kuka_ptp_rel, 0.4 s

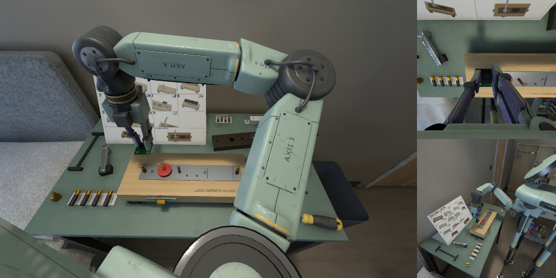R joints 9 112 -72 116 -63 95 91, 453 327 174, 0 1 -100, 36 -93 -1, 21. Torso joints 610. Base. Head 22 48. Camera 229 30 537, 62 25 -74, 37 -93 0

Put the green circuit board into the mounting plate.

PTP_REL {A1 16.37, A2 -3.45, A3 11.10, A4 8.92, A5 4.88, A6 5.93, A7 -4.17}
GRIP(0.1)
SET_torso({t1 0.9})
